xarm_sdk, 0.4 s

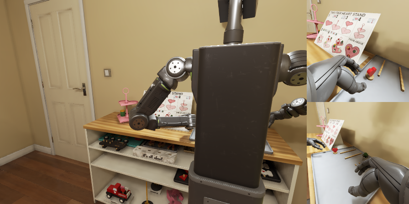R 389 -212 120, -25 49 -83, 86 51 5, 40, tips 13 13 105, 20 65 106, 5 66 105, -8 34 55, -18 33 50. L 369 154 68, 64 -46 -62, -59 -81 -1, 30, tips 13 -18 104, 20 -61 106, 5 -61 106, -8 -34 56, -18 -33 50. Base. Camera -624 35 463, 90 38 -22, 39 -92 -2
right.set_servo_cartesian([388.9, -211.9, 119.9, 176.9, -33.5, 122.5])
right.set_gripper_position(417)
right.move_thumb(12.6, 13.5, 104.7)
right.move_index(19.9, 65.4, 105.6)
right.move_middle(5.2, 65.7, 104.9)
right.move_ring(-8.2, 34.0, 55.4)
right.move_little(-18.0, 33.1, 50.1)
left.set_servo_cartesian([368.9, 153.7, 68.3, -178.8, -51.6, -37.1])
left.set_gripper_position(317)
left.move_thumb(12.8, -18.0, 104.4)
left.move_index(19.8, -60.5, 105.6)
left.move_middle(5.2, -60.9, 105.6)
left.move_ring(-8.5, -33.7, 55.9)
left.move_little(-18.3, -33.2, 50.0)
base.move(0.0, 0.0, 0.0)

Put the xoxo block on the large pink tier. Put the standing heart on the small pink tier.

right.set_servo_cartesian([388.9, -211.3, 120.0, 176.9, -33.5, 122.5])
right.set_gripper_position(419)
right.move_thumb(12.5, 13.2, 104.7)
right.move_index(19.6, 64.8, 105.3)
right.move_middle(5.2, 65.9, 105.0)
right.move_ring(-8.2, 33.8, 55.5)
right.move_little(-17.7, 33.4, 49.4)
left.set_servo_cartesian([368.9, 154.0, 68.2, -178.9, -51.6, -37.1])
left.set_gripper_position(315)
left.move_thumb(13.0, -17.9, 105.0)
left.move_index(19.5, -60.8, 105.9)
left.move_middle(5.2, -61.1, 105.7)
left.move_ring(-8.6, -33.8, 55.1)
left.move_little(-17.7, -33.2, 49.5)
base.move(0.0, -7.3, 0.0)
